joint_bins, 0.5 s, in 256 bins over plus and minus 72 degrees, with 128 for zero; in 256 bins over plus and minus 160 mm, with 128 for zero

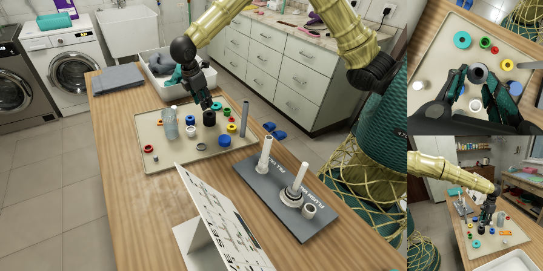R joints 153 32 -7 90 -30 -77 -1, 660 -565 120, -30 2 -95, 9 100 -1, 41. Torso joints 457. Camera 1102 39 612, -43 -60 -67, -79 61 -3

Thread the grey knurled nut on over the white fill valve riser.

135 122 146 144 113 129 99 71 128
